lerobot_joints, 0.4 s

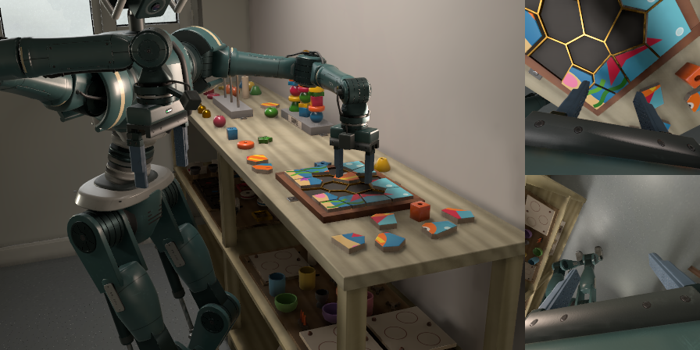R joints -8 109 20 113 -68 92 -152, 357 -394 260, 0 0 -100, 0 -100 0, 110. L joints 81 31 -84 83 -98 89 -52, 527 150 92, 1 -1 -100, 97 -22 1, 71. Torso joints 431. Base. Camera 962 -1209 597, -42 84 -33, 90 44 -3
{"right_j1.pos": -8.4, "right_j2.pos": 109.4, "right_j3.pos": 20.0, "right_j4.pos": 113.0, "right_j5.pos": -68.0, "right_j6.pos": 92.2, "right_j7.pos": -151.7, "right_grip.pos": 100, "left_j1.pos": 81.0, "left_j2.pos": 31.4, "left_j3.pos": -84.3, "left_j4.pos": 83.0, "left_j5.pos": -97.7, "left_j6.pos": 89.1, "left_j7.pos": -51.7, "left_grip.pos": 64, "t1.pos": 431.3, "forward.pos": 0.0, "left.pos": 0.0, "turn_left.pos": 0.0}

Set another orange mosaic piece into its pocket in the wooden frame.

{"right_j1.pos": -8.1, "right_j2.pos": 109.3, "right_j3.pos": 20.0, "right_j4.pos": 113.3, "right_j5.pos": -68.0, "right_j6.pos": 92.4, "right_j7.pos": -151.4, "right_grip.pos": 100, "left_j1.pos": 81.0, "left_j2.pos": 31.7, "left_j3.pos": -84.2, "left_j4.pos": 83.4, "left_j5.pos": -97.7, "left_j6.pos": 89.1, "left_j7.pos": -51.5, "left_grip.pos": 64, "t1.pos": 431.3, "forward.pos": -3.8, "left.pos": 3.4, "turn_left.pos": 0.0}
